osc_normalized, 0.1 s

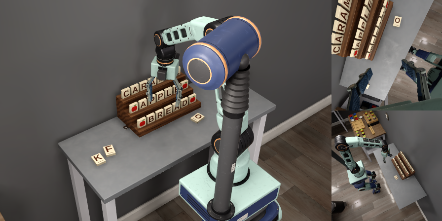R 428 -14 223, 2 1 -100, -78 -62 -2, 100. Base. Camera -667 789 1245, 63 -47 -62, -59 -80 0

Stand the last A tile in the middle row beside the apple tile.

[-0.026, 0.002, -0.007, -0.001, 0.000, 0.049, -0.45, 0.000, 0.000, 0.000]
